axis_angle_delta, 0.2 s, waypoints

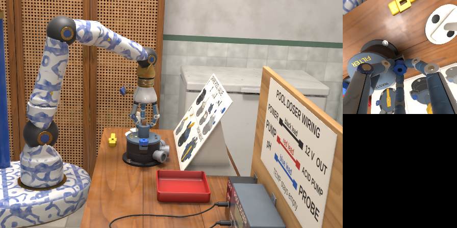R 437 76 946, 0 1 -100, 95 31 0, 25, tips 0 -20 146, 17 10 146, -18 10 146. Camera -85 -1486 1507, 36 89 -30, 93 -36 6

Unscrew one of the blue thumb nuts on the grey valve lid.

position: 0.0 -0.1 0.1; rotation: 0.00 0.00 1.00 26.5; gripper: 1.0; thumb: 0.0 1.3 -0.5; index: -1.6 -0.9 -0.9; middle: 1.5 -0.9 -0.8
